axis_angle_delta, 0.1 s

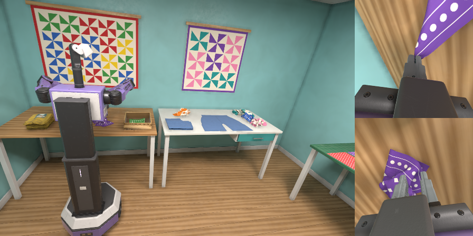R 463 -77 129, 5 -10 -99, -98 19 -7, 27. L 657 154 133, 55 -7 -83, -74 43 -52, 1. Base. Camera -1305 -464 881, 90 -20 -39, -17 -98 9

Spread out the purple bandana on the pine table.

right position: 0.1 2.9 -1.7; rotation: 0.08 -0.04 -1.00 11.0
left position: 0.1 0.3 0.0; rotation: -0.41 0.19 -0.89 1.1; gripper: 0.0
